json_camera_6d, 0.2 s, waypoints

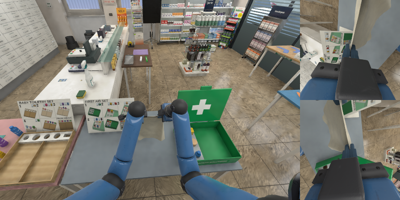R 63 98 744, -30 30 91, -7 -96 29, 4. L -65 106 737, -4 29 95, 7 95 -29, 6. Base. Camera 1727, 0 -73 -68
{"right": {"position": [0.063, 0.098, 0.744], "rotation": [-0.951, -0.023, -0.309, -0.070, -0.955, 0.287], "gripper": 0.004}, "left": {"position": [-0.065, 0.106, 0.737], "rotation": [0.997, -0.057, 0.061, 0.072, 0.954, -0.291], "gripper": 0.006}, "base": [0.000, 0.000, 0.000]}

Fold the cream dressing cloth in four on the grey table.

{"right": {"position": [0.065, 0.098, 0.744], "rotation": [-0.953, -0.025, -0.301, -0.066, -0.955, 0.288], "gripper": 0.005}, "left": {"position": [-0.066, 0.105, 0.736], "rotation": [0.997, -0.053, 0.059, 0.068, 0.954, -0.291], "gripper": 0.006}, "base": [0.003, -0.054, 0.000]}
